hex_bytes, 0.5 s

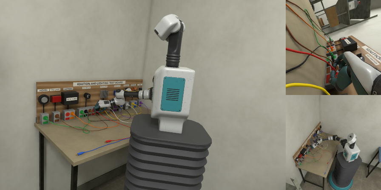R -324 509 1411, -66 74 14, -61 -42 -67, 2, tips 17 35 106, 19 58 108, 6 45 63, -10 43 56, -22 42 51. Base. Camera 555, 3 22 97, 99 -12 0

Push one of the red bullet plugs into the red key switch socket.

7CF7E981F8057F980DFFF800800800800800800800800800800800800800800800800800800
